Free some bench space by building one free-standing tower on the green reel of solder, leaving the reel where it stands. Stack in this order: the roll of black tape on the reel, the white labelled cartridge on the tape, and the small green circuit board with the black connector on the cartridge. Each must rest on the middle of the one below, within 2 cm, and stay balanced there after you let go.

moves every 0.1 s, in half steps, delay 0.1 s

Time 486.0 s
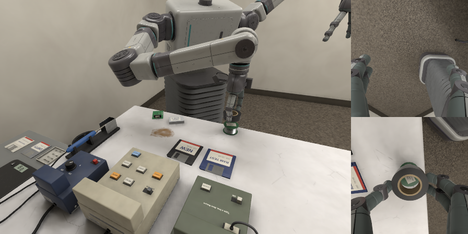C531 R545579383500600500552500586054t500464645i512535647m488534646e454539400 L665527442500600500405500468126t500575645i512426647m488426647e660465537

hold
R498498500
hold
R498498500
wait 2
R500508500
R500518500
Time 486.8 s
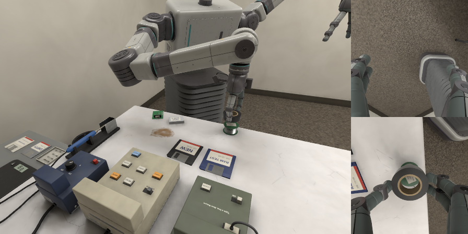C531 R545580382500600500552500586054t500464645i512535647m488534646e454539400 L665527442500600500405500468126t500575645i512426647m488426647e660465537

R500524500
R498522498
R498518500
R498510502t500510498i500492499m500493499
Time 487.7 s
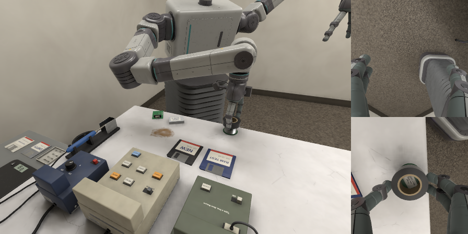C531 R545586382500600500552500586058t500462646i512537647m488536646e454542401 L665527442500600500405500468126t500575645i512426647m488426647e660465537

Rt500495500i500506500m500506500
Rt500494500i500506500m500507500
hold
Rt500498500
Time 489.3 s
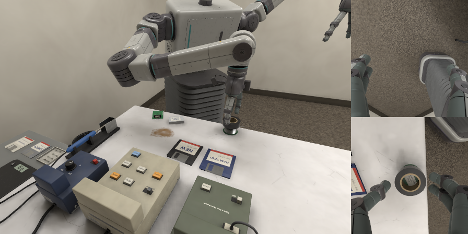C531 R541580384500600500548500588063t500460646i512540647m488540646e450539401 L665528442500600500405500468126t500575645i512426647m488426647e660465537

R401492542500464500500t500501500i500498500m500498500
R387500547500460500500
R385506549500460500500t500499500
R387512547500460500500
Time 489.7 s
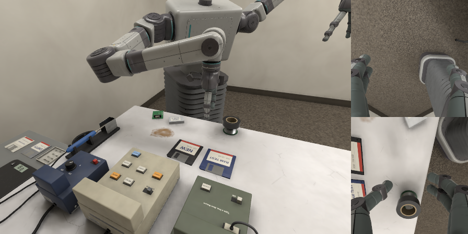C531 R519580393500600499523501597060t500462646i512538647m488538647e428537410 L664527442500600500405500468126t500575645i512426647m488426647e661465537

R391518546502460500500
R401524542502464502500
R417528536500470502500
R443526525500480500500
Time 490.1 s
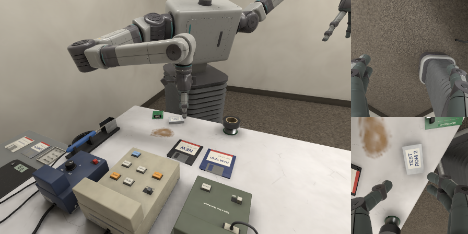C531 R499585401500600499497501600060t500461646i512538647m488538647e408531425 L664527442500600500405500468126t500575645i512426647m488426647e661465537

R468522513500490500500
R488512506
hold
hold
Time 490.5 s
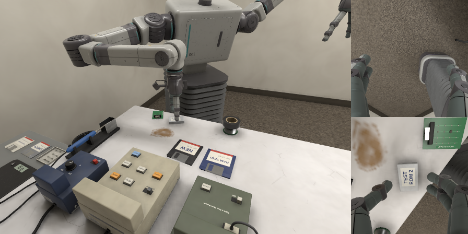C531 R495588403500600499492501600060t500461646i512538647m488538647e404529429 L664527442500600500405500468126t500575645i512426647m488426647e661465537

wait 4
R500498502
hold
hold
R498504500
R498514498t500503500i500497500m500497500
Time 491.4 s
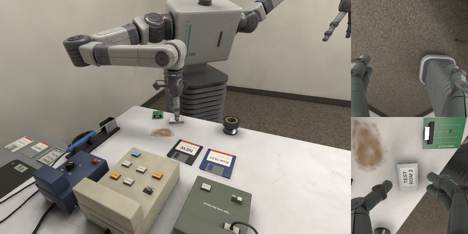C531 R495588403500600499492501600060t500461646i512538647m488538647e404529429 L664527442500600500405500468126t500575645i512426647m488426647e660465537

R498522498t500502500i500498500m500498500
R498524498t500506499i500496499m500496499
R498518500t500504500i500496500m500496500
R500510502t500505500i500495500m500495500
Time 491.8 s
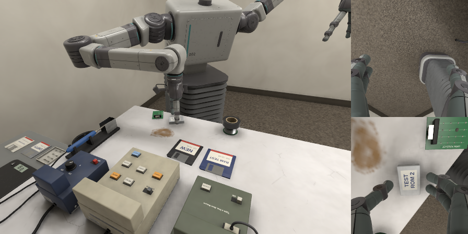C531 R494593402500600500492500600053t500465645i512535646m488535646e404530429 L664527442500600500405500468126t500575645i512426647m488426647e661465537

R500502502t500501500i500499500m500499500
Rt500506499i500495500m500496500
Rt500501500i500499500m500499500
Rt500505500i500496500m500497500
Rt500501500i500498500
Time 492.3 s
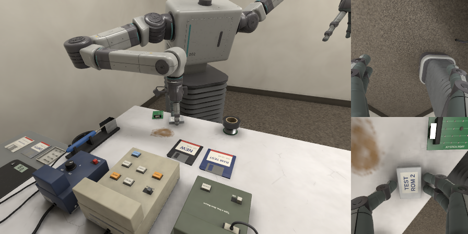C531 R495594402500600500492500600042t500471645i512530647m488530646e404531429 L664527442500600500405500468126t500575645i512426647m488426647e661465537

Rt500504500i500493500m500493500
Rt500504500i500495500m500490500
Ri500495500m500496500
Rt500502500i500499500m500500499
Rt500507498i500496499m500497499
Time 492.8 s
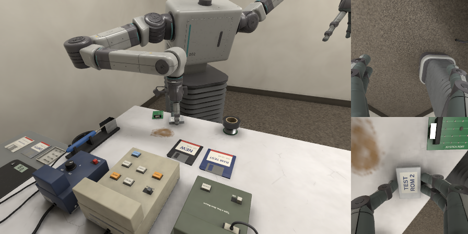C531 R495594402500600500492500600038t500472646i512526647m488526647e404531429 L664527442500600500405500468126t500575645i512426647m488426647e661465537

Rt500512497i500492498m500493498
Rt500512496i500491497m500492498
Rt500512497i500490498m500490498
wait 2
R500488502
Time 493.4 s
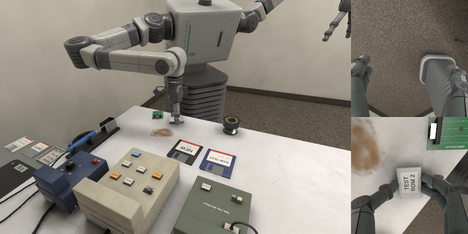C531 R495594402500600500492500600036t500474645i512526647m488526646e404531429 L664527442500600500405500468126t500575645i512426647m488426647e661465537

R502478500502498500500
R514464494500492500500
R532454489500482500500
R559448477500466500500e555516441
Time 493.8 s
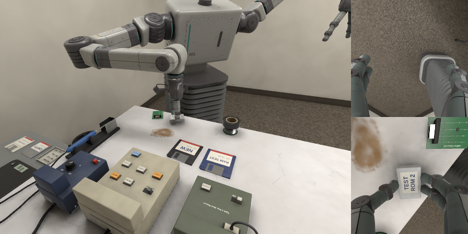C531 R497589402500600500488500599031t500476645i512524647m488524646e407531426 L664527442500600500405500468126t500575645i512426647m488426647e660465537

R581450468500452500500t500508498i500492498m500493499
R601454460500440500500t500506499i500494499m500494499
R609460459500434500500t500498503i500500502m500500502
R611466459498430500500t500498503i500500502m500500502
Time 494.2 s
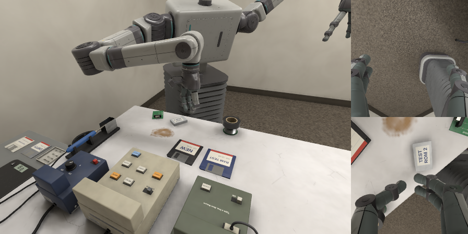C531 R515579394500600501454499589009t500488642i512514644m488514644e427535410 L664527442500600500405500468126t500575645i512426647m488426647e660465537

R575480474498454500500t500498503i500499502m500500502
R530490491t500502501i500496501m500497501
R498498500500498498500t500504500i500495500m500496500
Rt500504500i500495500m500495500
